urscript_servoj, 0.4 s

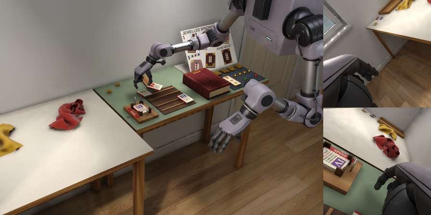R joints -5 37 88 51 -45 -14, 451 -472 79, 3 9 -100, 99 14 4, 42, tips 16 7 119, 24 85 121, 5 43 74, -11 40 66, -27 38 59. L joints -14 9 138 6 -87 7, 370 290 237, 0 0 -100, -100 0 0, 96, tips 15 12 123, 26 -105 124, 5 -106 125, -16 -106 122, -40 -102 103. Torso joints 677. Base. Camera 972 1117 1039, -31 -77 -55, -94 35 4
servoj([-0.0945, 0.6515, 1.5321, 0.8926, -0.7858, -0.2499]) # right
rq_move(143) # right
set_thumb([0.016, 0.007, 0.119]) # right
set_index([0.024, 0.085, 0.121]) # right
set_middle([0.005, 0.043, 0.074]) # right
set_ring([-0.011, 0.040, 0.066]) # right
set_little([-0.027, 0.038, 0.059]) # right
servoj([-0.2434, 0.1530, 2.4088, 0.0978, -1.5140, 0.1142]) # left
rq_move(0) # left
set_thumb([0.015, 0.012, 0.123]) # left
set_index([0.026, -0.105, 0.124]) # left
set_middle([0.005, -0.106, 0.125]) # left
set_ring([-0.016, -0.106, 0.122]) # left
set_little([-0.040, -0.102, 0.103]) # left
set_torso([0.677])
set_base([0.000, 0.000, 0.0000])

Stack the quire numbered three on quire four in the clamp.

servoj([-0.0707, 0.6898, 1.3704, 1.0342, -0.7294, -0.4380]) # right
rq_move(142) # right
set_index([0.024, 0.086, 0.121]) # right
set_ring([-0.012, 0.040, 0.066]) # right
servoj([-0.2435, 0.1493, 2.4082, 0.0944, -1.5139, 0.1109]) # left
set_base([0.000, 0.000, -0.0001])
